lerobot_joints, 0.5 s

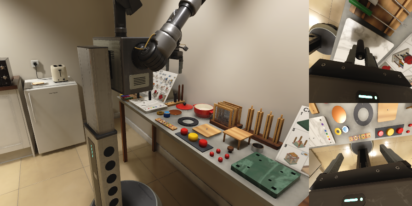R joints 140 6 -118 124 -45 31 -153, 382 -61 382, 0 0 -100, 0 -100 0, 110. L joints 93 64 -118 104 -65 -4 48, 438 468 108, 0 -1 -100, 99 16 0, 24. Torso joints 814. Base. Camera -449 -950 587, 57 75 -33, 80 -61 0
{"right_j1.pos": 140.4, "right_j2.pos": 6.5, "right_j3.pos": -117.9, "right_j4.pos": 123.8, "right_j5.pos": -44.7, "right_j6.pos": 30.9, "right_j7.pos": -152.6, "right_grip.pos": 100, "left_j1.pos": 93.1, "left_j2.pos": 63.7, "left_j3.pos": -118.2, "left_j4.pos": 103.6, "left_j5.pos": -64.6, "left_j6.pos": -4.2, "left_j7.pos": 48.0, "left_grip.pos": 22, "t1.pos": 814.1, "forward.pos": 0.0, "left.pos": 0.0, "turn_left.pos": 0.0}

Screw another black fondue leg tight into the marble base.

{"right_j1.pos": 140.4, "right_j2.pos": 6.5, "right_j3.pos": -117.9, "right_j4.pos": 123.8, "right_j5.pos": -44.7, "right_j6.pos": 30.9, "right_j7.pos": -152.6, "right_grip.pos": 100, "left_j1.pos": 91.8, "left_j2.pos": 63.0, "left_j3.pos": -118.4, "left_j4.pos": 102.8, "left_j5.pos": -63.6, "left_j6.pos": -5.2, "left_j7.pos": 47.9, "left_grip.pos": 0, "t1.pos": 814.1, "forward.pos": 0.0, "left.pos": 0.0, "turn_left.pos": 0.0}
